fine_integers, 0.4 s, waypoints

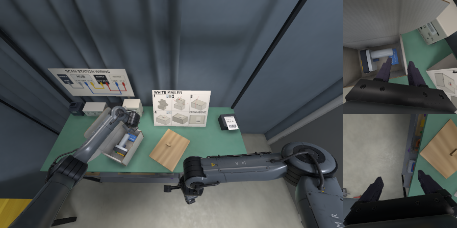R 292 -45 212, 1 4 -100, 89 45 3, 94. L 584 345 177, 22 36 -91, 83 -55 -2, 44. Base. Camera 230 12 940, 55 9 -83, 17 -99 0
29154,-4497,21182,-16369,-26710,-566,9400,58394,34495,17749,-25278,-13542,-5471,4388,0,0,0

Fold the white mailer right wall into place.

29146,-4475,21187,-16364,-26702,-579,9400,60222,33154,15765,-22137,-17088,-5474,4387,1,2,0
